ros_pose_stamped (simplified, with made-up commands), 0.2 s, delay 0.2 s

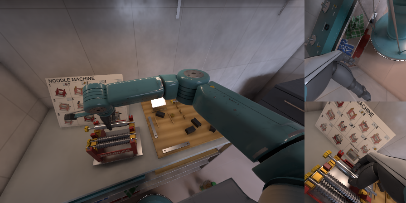R 460 79 961, -20 7 -98, 97 -9 -21, 19, tips 15 30 124, 21 63 125, 4 64 125. L 25 336 610, -38 27 -89, -88 21 44, 96, tips 15 12 123, 21 -106 124, 4 -106 125. Base. Head -17 43. Camera 150 -25 1360, 69 -22 -69, -30 -95 0
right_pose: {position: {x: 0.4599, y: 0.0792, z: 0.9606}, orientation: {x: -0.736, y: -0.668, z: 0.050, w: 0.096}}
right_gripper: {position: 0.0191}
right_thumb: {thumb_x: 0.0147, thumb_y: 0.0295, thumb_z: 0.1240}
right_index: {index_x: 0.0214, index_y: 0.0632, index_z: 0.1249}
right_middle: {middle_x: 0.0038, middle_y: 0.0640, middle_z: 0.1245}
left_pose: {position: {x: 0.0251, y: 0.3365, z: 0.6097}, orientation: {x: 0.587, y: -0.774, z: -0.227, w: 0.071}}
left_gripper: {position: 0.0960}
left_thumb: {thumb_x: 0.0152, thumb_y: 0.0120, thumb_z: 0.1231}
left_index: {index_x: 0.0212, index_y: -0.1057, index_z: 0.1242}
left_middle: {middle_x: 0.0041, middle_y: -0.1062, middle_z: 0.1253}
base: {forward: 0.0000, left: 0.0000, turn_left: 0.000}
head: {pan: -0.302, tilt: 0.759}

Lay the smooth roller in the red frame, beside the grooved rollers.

right_pose: {position: {x: 0.4579, y: 0.0787, z: 0.9528}, orientation: {x: -0.739, y: -0.665, z: 0.048, w: 0.102}}
right_gripper: {position: 0.0044}
right_thumb: {thumb_x: 0.0173, thumb_y: 0.0547, thumb_z: 0.1148}
right_index: {index_x: 0.0204, index_y: 0.0466, index_z: 0.1189}
right_middle: {middle_x: 0.0041, middle_y: 0.0563, middle_z: 0.1214}
left_pose: {position: {x: 0.0252, y: 0.3364, z: 0.6099}, orientation: {x: 0.587, y: -0.774, z: -0.227, w: 0.071}}
left_thumb: {thumb_x: 0.0151, thumb_y: 0.0120, thumb_z: 0.1231}
